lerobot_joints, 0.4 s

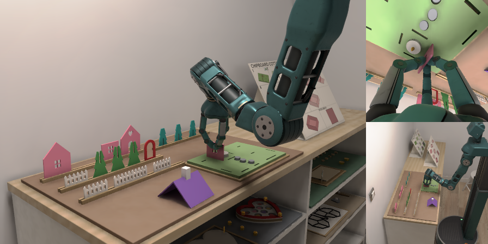R joints 17 11 109 -42 -101 -112, 423 -183 871, 10 -6 -99, 14 99 -5, 0, tips 0 -11 152, 6 3 152, -6 4 151. Torso joints 692. Base. Camera -107 744 1193, 56 -80 -23, -82 -57 -1
{"j1.pos": 16.6, "j2.pos": 10.8, "j3.pos": 108.6, "j4.pos": -42.3, "j5.pos": -101.4, "j6.pos": -112.2, "grip.pos": 0, "thumb_x.pos": 0.0, "thumb_y.pos": -11.4, "thumb_z.pos": 152.0, "index_x.pos": 6.0, "index_y.pos": 3.5, "index_z.pos": 151.6, "middle_x.pos": -6.2, "middle_y.pos": 3.6, "middle_z.pos": 150.7, "t1.pos": 692.5, "forward.pos": 0.0, "left.pos": 0.0, "turn_left.pos": 0.0}

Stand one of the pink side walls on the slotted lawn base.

{"j1.pos": 16.6, "j2.pos": 10.9, "j3.pos": 108.6, "j4.pos": -42.3, "j5.pos": -101.4, "j6.pos": -112.3, "grip.pos": 3, "thumb_x.pos": 0.0, "thumb_y.pos": -14.1, "thumb_z.pos": 151.8, "index_x.pos": 7.9, "index_y.pos": 5.0, "index_z.pos": 151.3, "middle_x.pos": -8.0, "middle_y.pos": 5.1, "middle_z.pos": 150.2, "t1.pos": 692.4, "forward.pos": 0.0, "left.pos": 0.0, "turn_left.pos": 0.0}
